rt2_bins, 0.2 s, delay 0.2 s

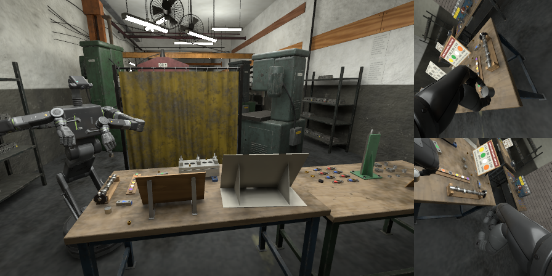R 402 -249 232, 0 -17 -98, 100 4 0, 11, tips 17 29 106, 17 66 108, 6 43 74, -10 40 66, -21 39 60. L 446 -26 153, 13 22 -97, -87 50 -1, 14, tips 16 -26 124, 15 -66 125, 7 -45 63, -10 -42 56, -22 -42 51. Base. Camera 1715 -690 590, -56 79 -26, 82 57 -1

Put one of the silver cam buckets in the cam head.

0 128 128 128 128 128 128 224 128 128 128 128 128 128 128 128 128 128 128 128 128 128 128 128 128 128 128 128 128 255 128 128 128 128 128 128 128 128 128 128 128 128 128 128 128 128 130 128
